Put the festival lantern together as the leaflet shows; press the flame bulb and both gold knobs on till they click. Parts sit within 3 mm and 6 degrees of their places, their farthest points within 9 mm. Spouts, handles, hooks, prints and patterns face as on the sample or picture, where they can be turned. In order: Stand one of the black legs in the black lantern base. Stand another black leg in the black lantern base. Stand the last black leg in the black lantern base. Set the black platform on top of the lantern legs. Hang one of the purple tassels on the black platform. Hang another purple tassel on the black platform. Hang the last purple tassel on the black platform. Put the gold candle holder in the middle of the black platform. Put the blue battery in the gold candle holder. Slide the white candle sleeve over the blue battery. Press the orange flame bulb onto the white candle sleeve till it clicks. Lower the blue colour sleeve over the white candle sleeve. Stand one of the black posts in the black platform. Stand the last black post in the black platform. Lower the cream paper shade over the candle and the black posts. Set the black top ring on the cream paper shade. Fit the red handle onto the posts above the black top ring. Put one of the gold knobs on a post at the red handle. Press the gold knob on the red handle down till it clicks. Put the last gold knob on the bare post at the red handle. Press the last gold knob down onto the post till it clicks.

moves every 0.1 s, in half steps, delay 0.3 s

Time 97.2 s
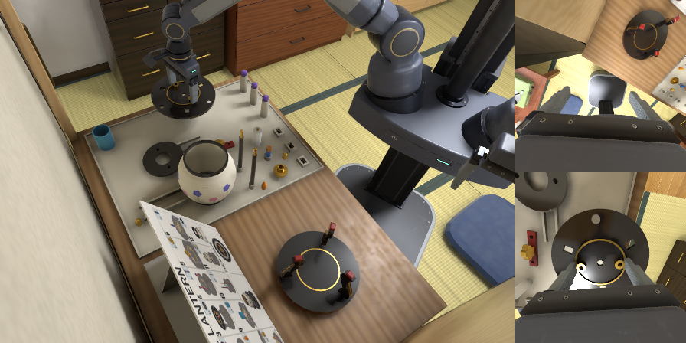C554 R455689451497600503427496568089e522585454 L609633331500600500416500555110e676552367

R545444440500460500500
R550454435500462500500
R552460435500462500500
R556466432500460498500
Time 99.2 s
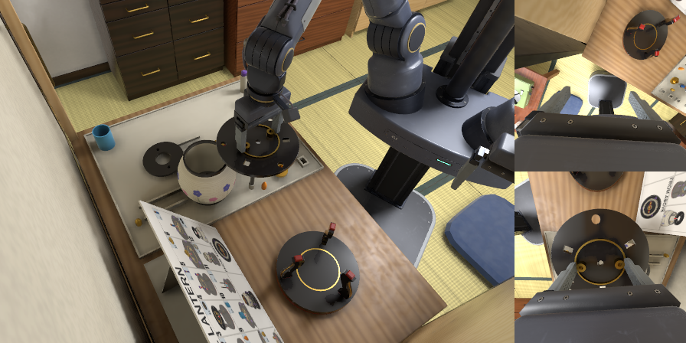C554 R512658378499600499427498432089e544563439 L609633331500600500416500555110e675552367

R558508423500462500500
R558510423500460498500
R558510421498460498500
R556510422498462500500
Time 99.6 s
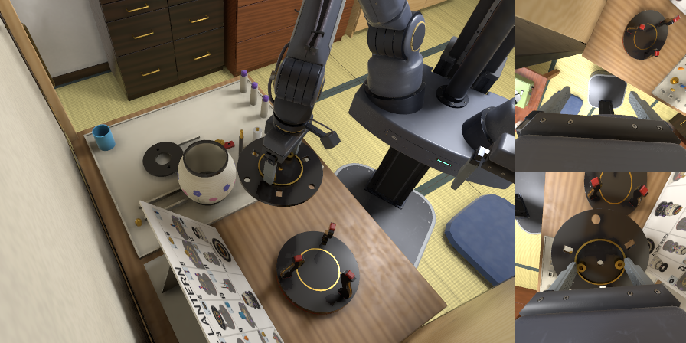C554 R525661361499600500450499414089e542567428 L609633331500600500416500555110e676552367

R556510424500462500500
R555514426500460500500
R549520431500460500500
R543530440500460500500
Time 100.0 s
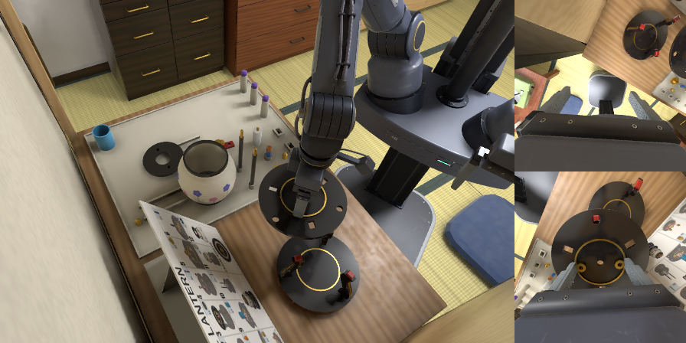C554 R536663345500600499477499403089e543574415 L609633331500600500416500555110e676552367

R537538451500462500500
R525542467498468500500
R513538484498476500500
R505526495500484500500
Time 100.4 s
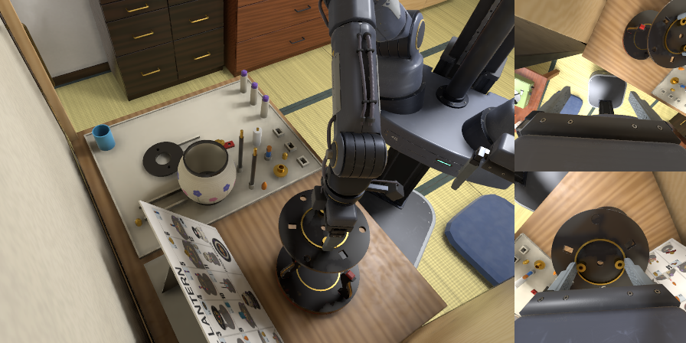C554 R545667332500600500502500400089e544580405 L609633331500600500416500555110e676552367

R502516500500490500500
R500506502
hold
hold
